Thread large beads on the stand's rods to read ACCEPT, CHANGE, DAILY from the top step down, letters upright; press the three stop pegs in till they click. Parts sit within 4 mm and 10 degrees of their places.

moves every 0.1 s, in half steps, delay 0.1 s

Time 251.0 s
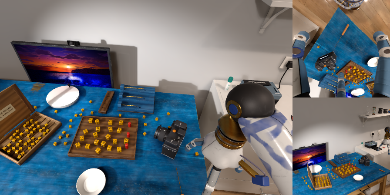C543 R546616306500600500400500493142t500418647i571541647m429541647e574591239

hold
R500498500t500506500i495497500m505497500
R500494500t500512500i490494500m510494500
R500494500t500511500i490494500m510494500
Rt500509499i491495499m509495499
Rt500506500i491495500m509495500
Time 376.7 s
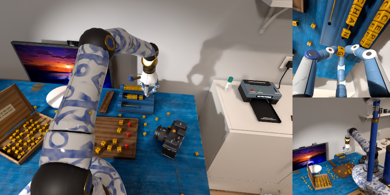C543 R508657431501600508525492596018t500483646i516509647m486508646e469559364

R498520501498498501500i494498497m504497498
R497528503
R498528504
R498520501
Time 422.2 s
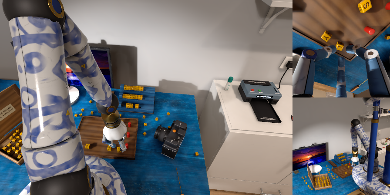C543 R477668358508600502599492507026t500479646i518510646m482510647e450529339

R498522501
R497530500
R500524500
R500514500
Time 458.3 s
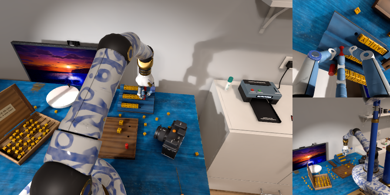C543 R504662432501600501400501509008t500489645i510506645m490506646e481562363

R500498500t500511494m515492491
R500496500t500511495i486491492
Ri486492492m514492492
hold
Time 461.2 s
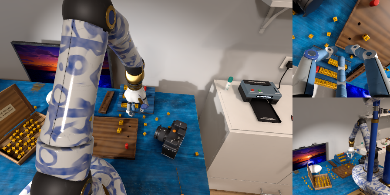C543 R492653390501600502400501509021t500482646i516509647m484509647e474529339

R471500390
R476498405
R483500431
R490502464498498501500
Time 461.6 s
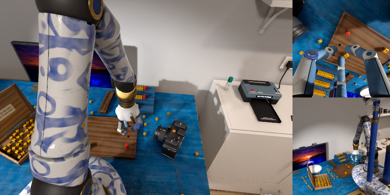C543 R486653366501600501400501509021t500482646i516509647m484509647e471521326

R497514487
R499530496498500501500
R500542500
R501550502
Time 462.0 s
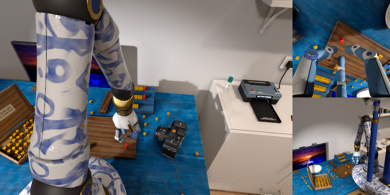C543 R485656361500600500400500509021t500482646i516509647m484509647e472521326

R500544500
R498526501
R500512500
R500504500
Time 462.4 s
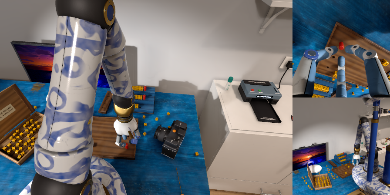C543 R485665361500600500400500509021t500482646i516509647m484509647e475527334

hold
hold
hold
R500504500
R500510500
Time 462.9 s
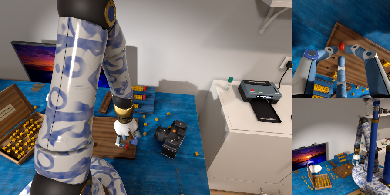C543 R485666361500600500400500509021t500482646i516509647m484509647e475527335

R498518501
R498524501
R500520500
R500512500
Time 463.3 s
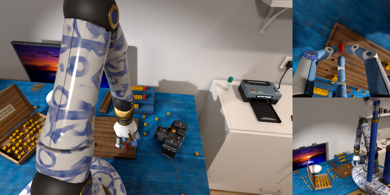C543 R484670361500600500400500509021t500482646i516509647m484509647e476530338

R500506500
hold
hold
hold
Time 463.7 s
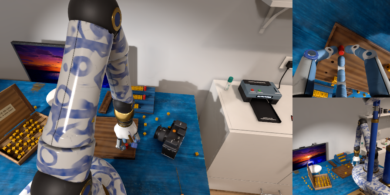C543 R484671361500600500400500509021t500482646i516509647m484509647e477531340

Rt500504501i495497500m505497500
hold
Rt500505500i495497499m505497499
Rt500506499i495497499m506497499
Rt500502499i498499499m502499499
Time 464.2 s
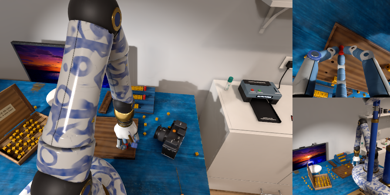C543 R484671361500600500400500509012t500486647i512507647m488507647e477531340

Rt500505497i493496496m507496496
Rt500508496i488493493m512493493
Rt500511494i486492491m514491491
hold
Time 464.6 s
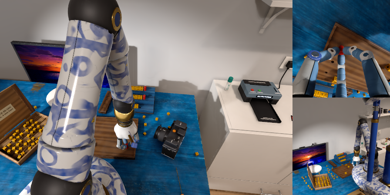C543 R485671361500600500400500509009t500487646i511506646m489506647e477531340

Rm514492492
R500494500t500510495
R500486500i487493493
R501468502
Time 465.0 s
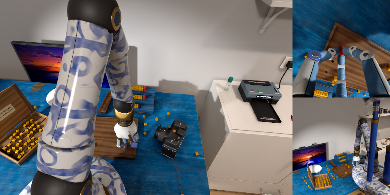C543 R485671362500600500400500509009t500488646i511506646m490506646e477531339

R502442506
R505428525e472464453
R513430552
R521448582
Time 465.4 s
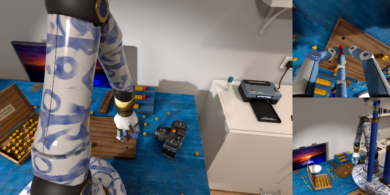C543 R485658365500600501400500509009t500488646i511506646m490506646e473524331

R526474601
R527492611
R526498613
R526500613
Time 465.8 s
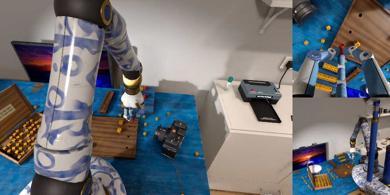C543 R491652388500600500400500509009t500488646i511506646m490506646e473527336

R527502611
R526502607
R523502597
R517502572
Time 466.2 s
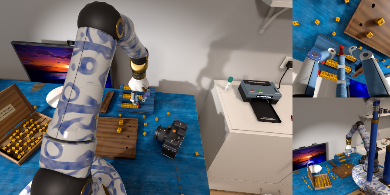C543 R497652412500600499400500509009t500488646i511506646m490506646e476539349

R511502543
R506500519
hold
hold
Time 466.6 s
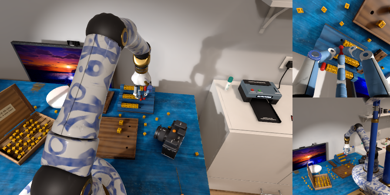C543 R499652420500600500400500509009t500488646i511506646m490506646e478547355

hold
R500504500
R498510501
R497522503500502500500
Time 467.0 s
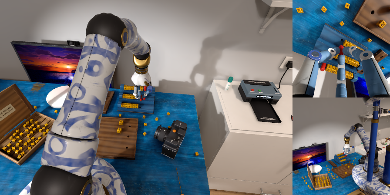C543 R499653420500600500400500509009t500488646i511506646m490506646e478547355

R495534504
R497540503e497522515
R497542503501500502500e497524515
R497532500
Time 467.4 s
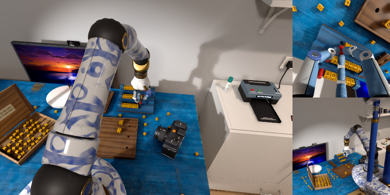C543 R498661421500600500400500509009t500488646i511506646m490506646e478550357

R500520500500500500500
R500514500
R500512500
R500508500
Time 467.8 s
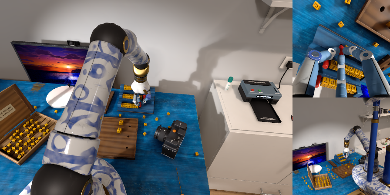C543 R498665421499600500400499510009t500488646i511506646m490506646e478554359

R500504500
hold
Ri486493492
R499502498
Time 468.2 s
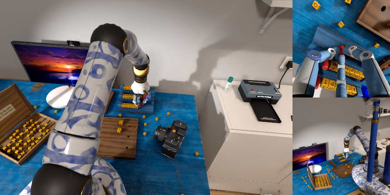C543 R498666421499600500400499510009t500488646i511506646m490506646e478554360

hold
R500502500t500511494i483492490m517491489
R500504500t500517491i477488485m523487484
R500506500i477488484m524487483
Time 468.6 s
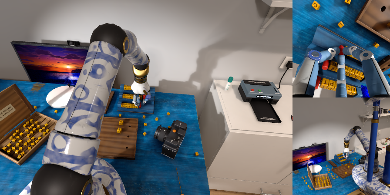C543 R498666421499600500400499510008t500488646i510506646m490506646e478554360

R500510500
R500516500
R500520500
R499522498
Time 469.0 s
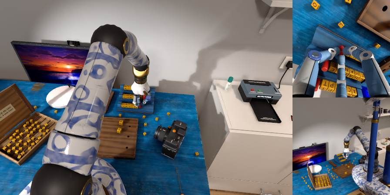C543 R498667421500600500400500510008t500488646i510506646m490506646e479555360

R499520498
hold
Rt500518490i478487485m523487484
hold
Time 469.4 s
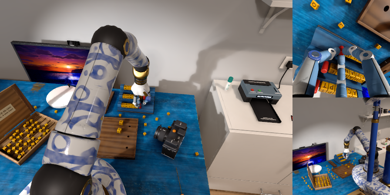C543 R498668421500600501400500510007t500488646i510506645m490506646e479556360

hold
Rt500516491i480489487m520488486
R500512500t500514493i482490489m518489488
R500506500t500513493i483491490m517490489
R500500500t500512494i484491491m516491490
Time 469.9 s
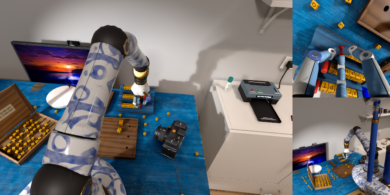C543 R498668421500600501400500510008t500488646i510505646m490506646e479556360

R500498500i485492491m515491491
R500498500t500511494
R500498500m514492491
Ri486492491
hold
Rt500510495i486492492m514492492
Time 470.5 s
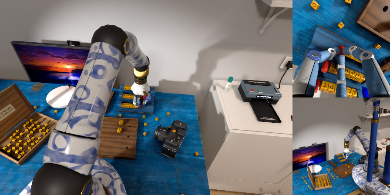C543 R498668421499600500400499510009t500488646i511506646m490506646e479555360

Rt500508496i489494494m511494494
Rt500503499i496498498m504498498
Rt500499500i501500500m499500500
Rt500499500i501501500m499501500
Rt500498500i501501500m499501500
Rt500498499i502501499m498501499
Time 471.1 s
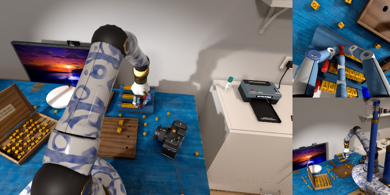C543 R498668421499600500400499510012t500486647i512507647m488507647e479555360

Rt500496500i504503500m496502500
Rt500496500i505503500m496502500
Ri503502500
Ri501501500m496502500
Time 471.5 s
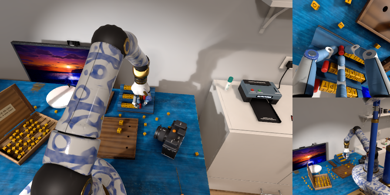C543 R498668421499600500400499510020t500482646i516509646m486508646e479555360

R498498501m495502501
R498494501
R500486500m494502501
R500462500m495502501
R501434502m497501501
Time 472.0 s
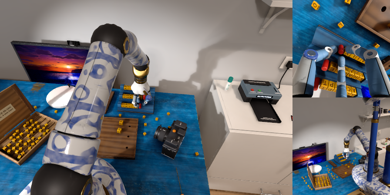C543 R498666421499600500400499509023t500481646i517510646m483510646e479554359

R500412503498498501500m501500500
R500398506498494501500m502499500
R503396516500484500500
R502404527500474500500
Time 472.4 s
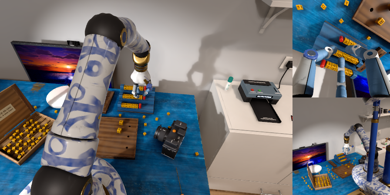C543 R498648422499600500400499507024t500481646i517510646m482511647e477546354

R504428539499464498500
R505452546499456498500
R505478546500456500500
R504494541500462500500
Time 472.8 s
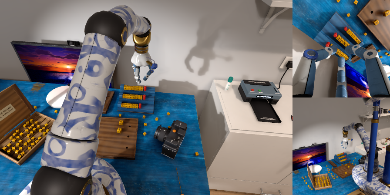C543 R499631429500600500402500481023t500481646i517510646m483510647e479546354

R504500526500474500500
R502502514500486500500
hold
hold
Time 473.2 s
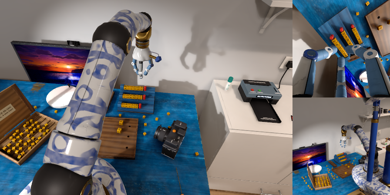C543 R499630436500600500408500461023t500481646i517510646m483510647e480553358

hold
hold
hold
hold
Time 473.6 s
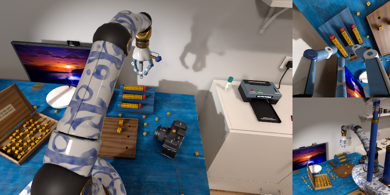C543 R499630436500600500408500461023t500481646i517510646m483510647e480553359

hold
hold
hold
hold
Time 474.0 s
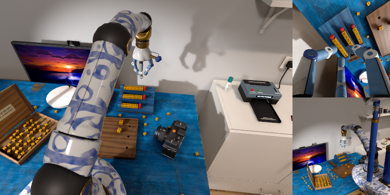C543 R499630436500600500408500461023t500481646i517510646m483510647e480553359

done
